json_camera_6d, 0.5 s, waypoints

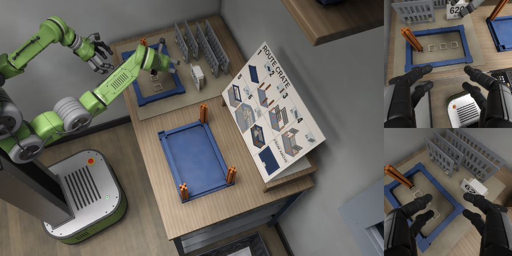R -105 -267 1372, 25 -10 96, 93 30 -21, 57, tips 18 -37 146, 18 37 146, -18 37 147, -18 -37 147. L -352 -277 1362, 57 30 77, 17 87 -47, 59, tips 18 37 147, 18 -37 147, -18 -37 147, -18 37 147. Base. Camera 1268, -2 -47 -88
{"right": {"position": [-0.105, -0.267, 1.372], "rotation": [0.272, -0.947, -0.168, 0.929, 0.304, -0.211], "gripper": 0.057, "thumb": [0.018, -0.037, 0.146], "index": [0.018, 0.037, 0.146], "middle": [-0.018, 0.037, 0.147], "ring": [-0.018, -0.037, 0.147]}, "left": {"position": [-0.352, -0.277, 1.362], "rotation": [0.806, -0.394, -0.441, 0.170, 0.868, -0.466], "gripper": 0.059, "thumb": [0.018, 0.037, 0.147], "index": [0.018, -0.037, 0.147], "middle": [-0.018, -0.037, 0.147], "ring": [-0.018, 0.037, 0.147]}, "base": [0.000, 0.000, 0.000]}

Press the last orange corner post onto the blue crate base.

{"right": {"position": [-0.204, -0.387, 1.441], "rotation": [-0.218, -0.967, -0.128, 0.967, -0.232, 0.104], "gripper": 0.058, "thumb": [0.018, -0.036, 0.146], "index": [0.018, 0.037, 0.146], "middle": [-0.018, 0.037, 0.147], "ring": [-0.018, -0.037, 0.147]}, "left": {"position": [-0.352, -0.277, 1.363], "rotation": [0.806, -0.394, -0.441, 0.169, 0.868, -0.467], "gripper": 0.059, "thumb": [0.018, 0.037, 0.147], "index": [0.018, -0.038, 0.147], "middle": [-0.018, -0.038, 0.147], "ring": [-0.018, 0.038, 0.147]}, "base": [0.000, 0.000, 0.000]}
